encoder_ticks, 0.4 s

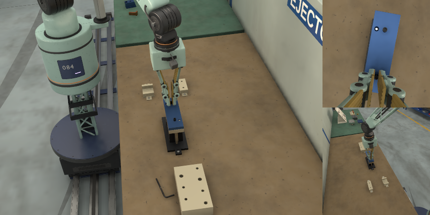R joints -26 42 91 0 47 -148, 789 375 997, 0 0 -100, -10 -100 0, 8. Torso joints 145. Base. Camera 1993 100 1944, -77 15 -62, 25 97 -7
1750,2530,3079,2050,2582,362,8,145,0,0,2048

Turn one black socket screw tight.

1750,2530,3079,2051,2581,464,0,145,0,0,2048
